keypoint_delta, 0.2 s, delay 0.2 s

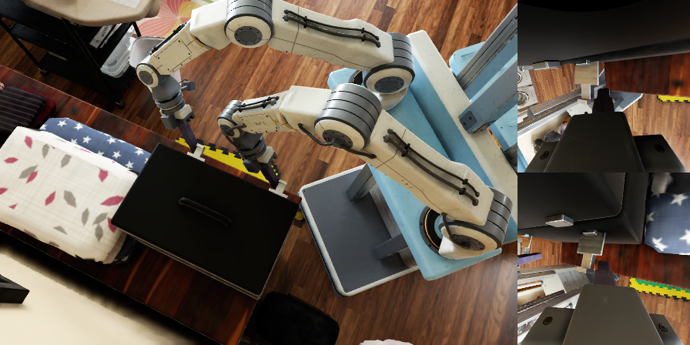R -171 969 425, 30 82 -48, -78 50 36, 0. L 47 967 325, 39 86 -34, -78 50 36, 0. Camera 1104, 0 94 35, 100 0 0

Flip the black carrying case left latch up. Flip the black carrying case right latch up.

R506467494499501500499501500 L504466492496503503503499499
